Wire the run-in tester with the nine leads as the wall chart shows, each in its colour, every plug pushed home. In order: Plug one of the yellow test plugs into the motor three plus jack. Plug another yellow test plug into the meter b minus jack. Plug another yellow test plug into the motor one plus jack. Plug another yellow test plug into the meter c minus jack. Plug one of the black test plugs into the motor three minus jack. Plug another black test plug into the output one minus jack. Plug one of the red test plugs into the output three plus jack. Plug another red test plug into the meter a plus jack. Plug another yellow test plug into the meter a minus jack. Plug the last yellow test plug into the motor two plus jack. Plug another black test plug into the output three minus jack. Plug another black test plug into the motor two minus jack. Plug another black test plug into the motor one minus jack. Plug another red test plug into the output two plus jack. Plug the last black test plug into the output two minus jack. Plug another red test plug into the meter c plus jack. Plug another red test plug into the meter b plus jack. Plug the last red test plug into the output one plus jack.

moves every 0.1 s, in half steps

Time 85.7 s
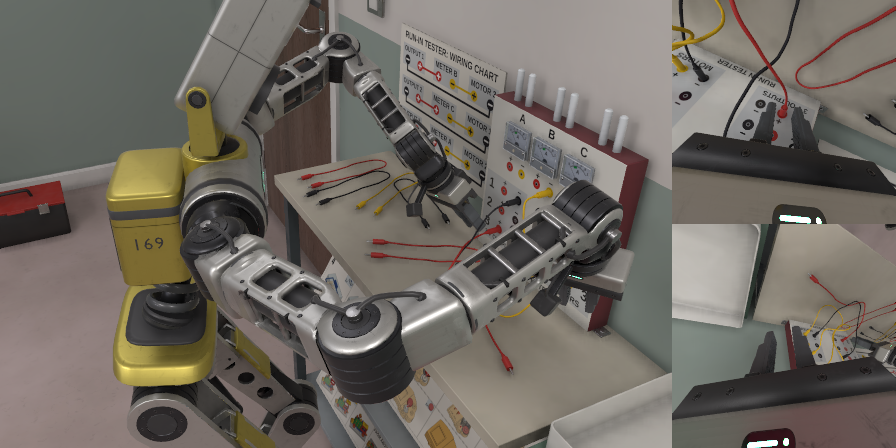C531 R580642432524588540414500551023e505613377 L567675537561579503463525589024e500606593

L444442448503520500500
L450426437504528502500
L456416432504532502500
L459414429504534502500
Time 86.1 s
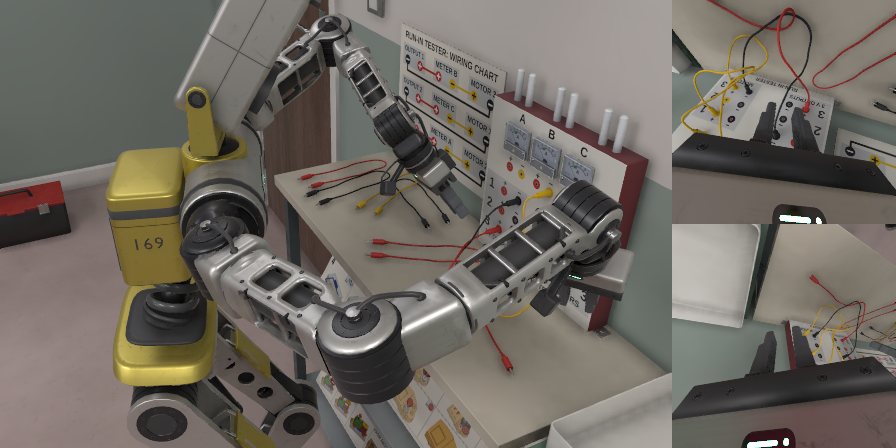C531 R580642432524588540414500551023e505613377 L557659523560579492483523596024e497597592

L460418428506538503500e488448478
L466428425506540500500
L479454419507548499500
L492484412508556500500
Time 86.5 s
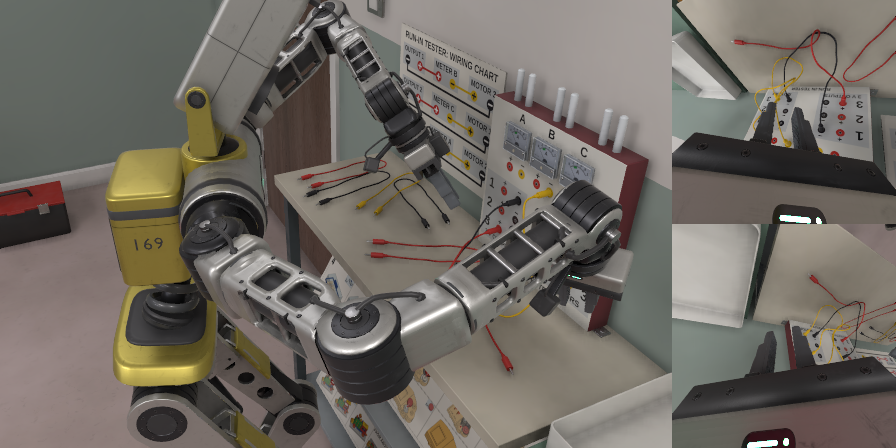C531 R580642432524588540414501551023e505613377 L550646506555581477516517597024e497589587

L502510405507564499500
L510528401507570496500e546528455
L514534400509572495500e549536450
L514534400507572493500e550548443
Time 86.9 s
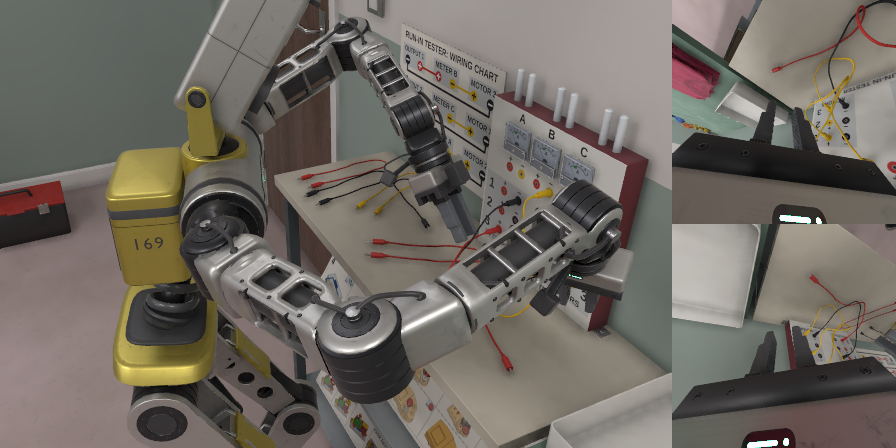C531 R580642432524588540414501551023e505612377 L553651484539582457564510576024e507594577

L514534400506572492500e548556437
L514536403506572492500e545562428
L515538407503568492500e540568425
L519544417502562490500
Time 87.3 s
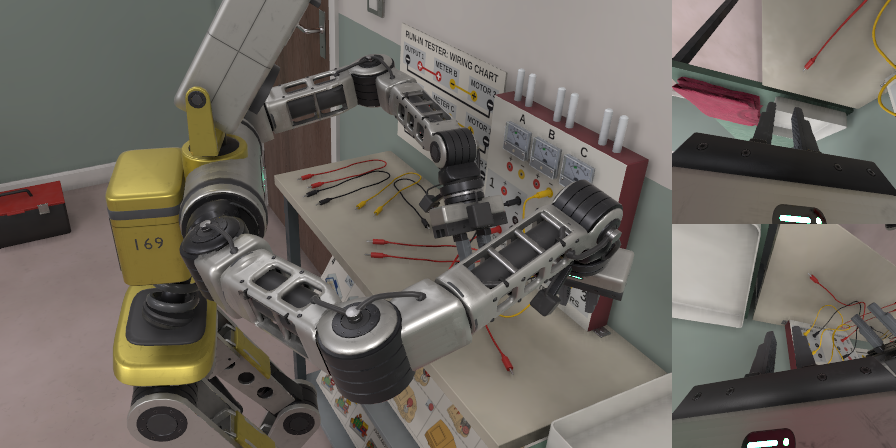C531 R580642432524588540414501551023e505612377 L556659463517582445594503534024e517607561

L528560444502546493500
L538578473502530496500
L547590500500514497500
L546590517
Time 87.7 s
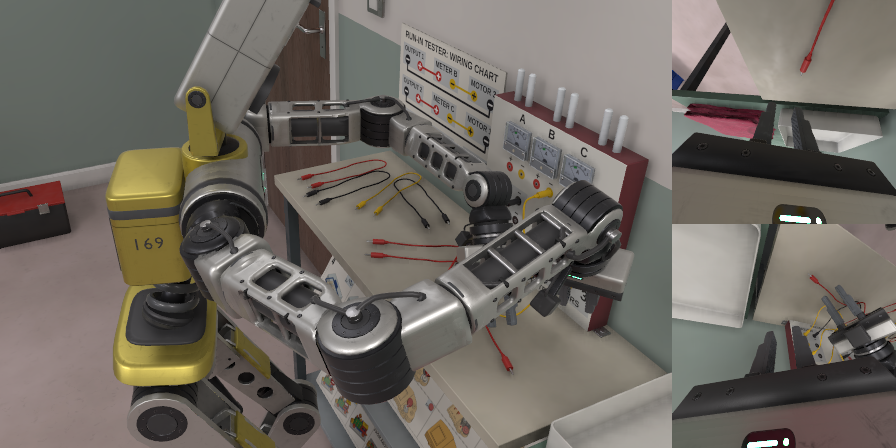C531 R580642432524588540414501551023e505612377 L565676458508582443599501515024e520624550

L536572518e500540489
L524546511
L511522506
hold
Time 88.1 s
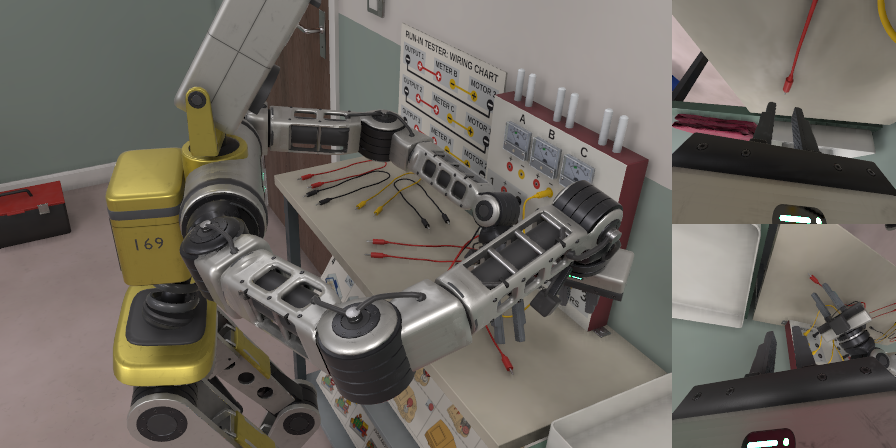C531 R580642432524588540414500551023e505613377 L569685460508582443599501515024e520630548

hold
L500500500
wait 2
L500510500
L501522499500502500500
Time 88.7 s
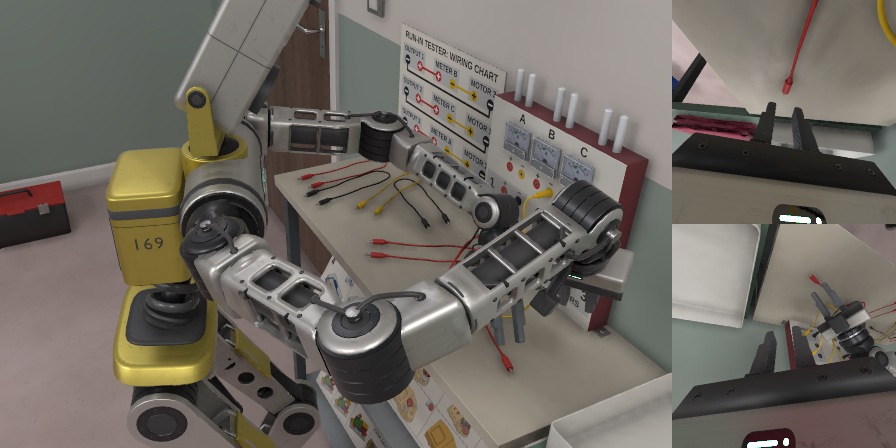C531 R580642432524588540414500551023e505613377 L569687460508582443599500515024e520631548

L500532497
L499536499
L499536499
L500530500
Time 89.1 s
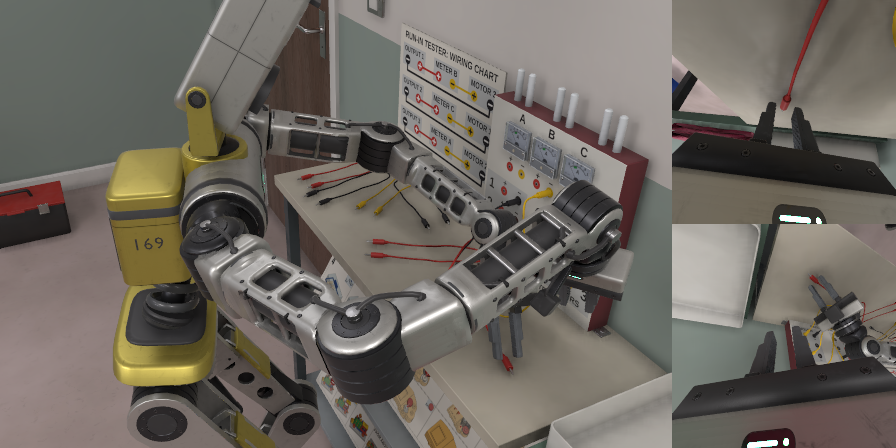C531 R580642432524588540414500551023e505613377 L569694460508582443599500514024e520636546

L500520500
L500514500
hold
hold
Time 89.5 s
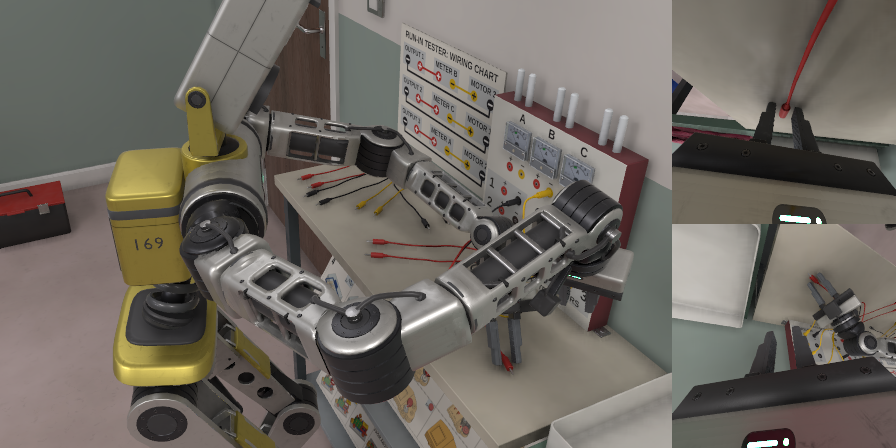C531 R580642432524588540414500551023e505613377 L569697460508582443599500514024e519638546

L501502501500500500477
hold
L500502500
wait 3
L499492499
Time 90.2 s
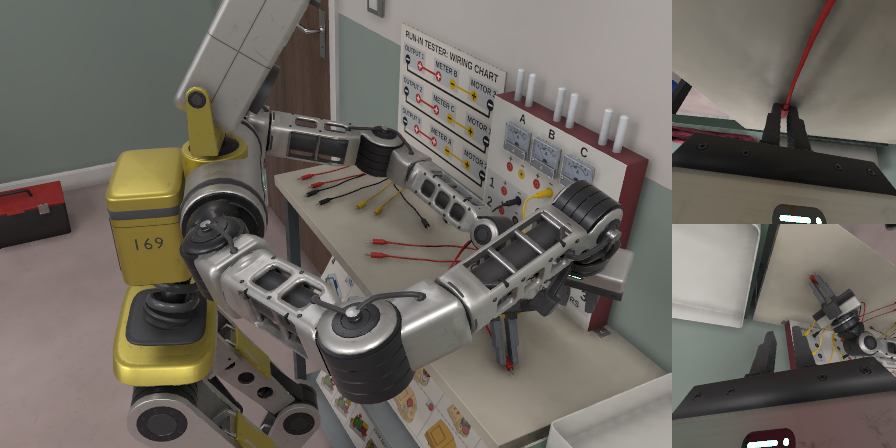C531 R580642432524588540414500551023e505613377 L569697460508582443599500514010e519638546

L497480500
L494456497
L486436494e505452514
L471416486
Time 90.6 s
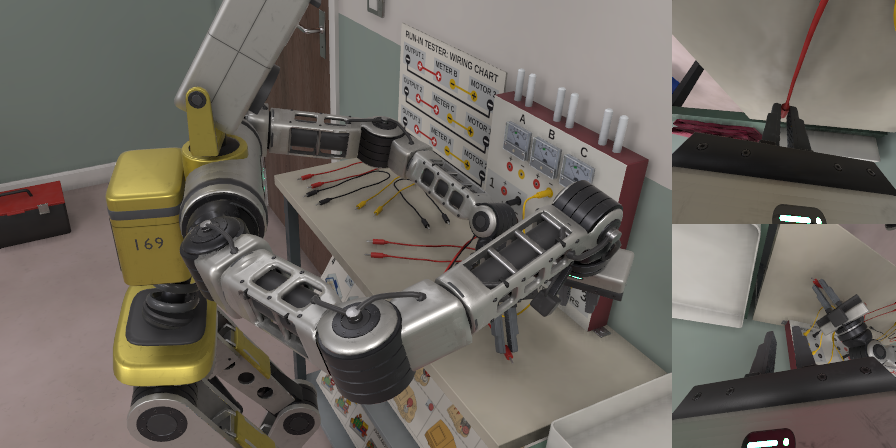C531 R580642432524588540414500551023e505613377 L567688459508582443599500514010e520632548

L458404481
L453400484500498500500
L455402493500492500500
L471414522500476500500e489422538
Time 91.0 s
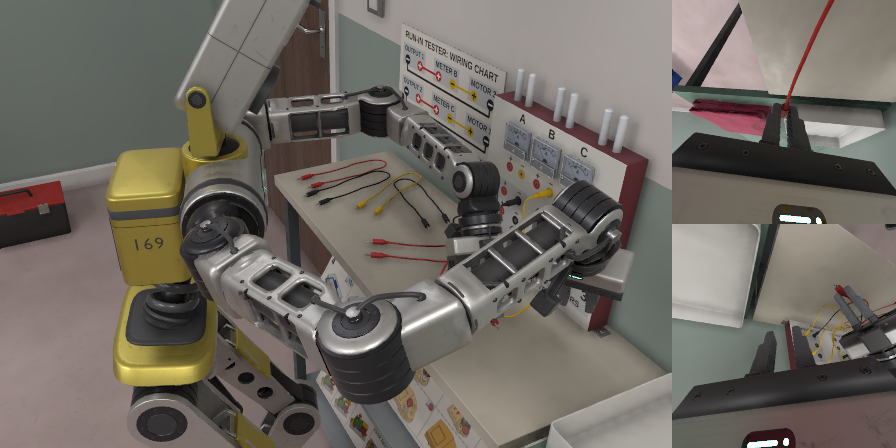C531 R580642432524588540414500551023e505613377 L558666456510582443598500517010e520618552

L487428553500460500500
L502442582500444503500
L513450600500434503500
L516452608500428500500e455426561
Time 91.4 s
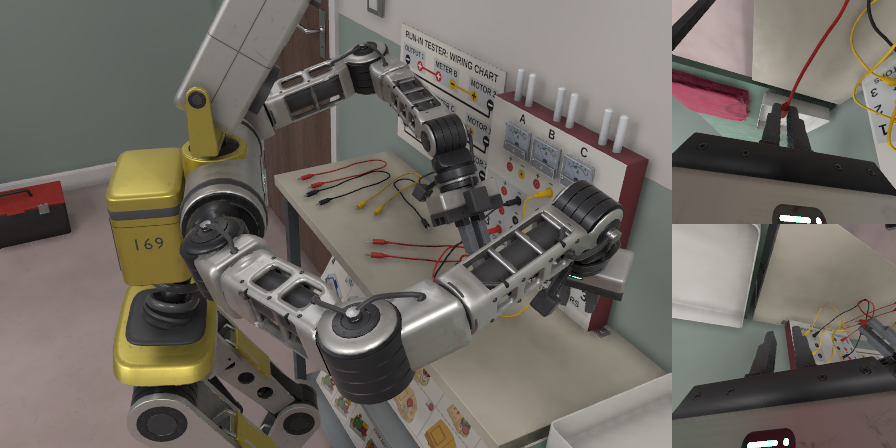C531 R580642432524588540414500551023e505613377 L557652473531582452584500554010e514600566

L516454608501426501500e451430550
L518464608501428501500e455442539
L520476610501428501500
L517488610500426500500
